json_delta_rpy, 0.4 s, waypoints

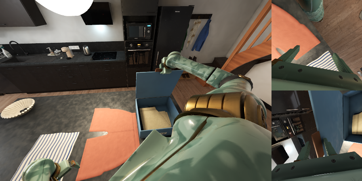R 389 -676 536, 56 -45 -70, -54 43 -72, 45. L 373 172 224, 0 0 -100, 0 100 0, 110. Base. Head -45 42. Camera 69 -59 903, 53 -52 -67, -71 -71 0

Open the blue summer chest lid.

{"right": {"position": {"x": 24.0, "y": -20.0, "z": 2.5}, "rotation": {"roll": 1.2, "pitch": 1.5, "yaw": 0.0}}, "left": {"position": {"x": 0.4, "y": 0.1, "z": -0.1}}, "base": {"forward": -0.1, "left": 0.0, "turn_left": 0.0}}
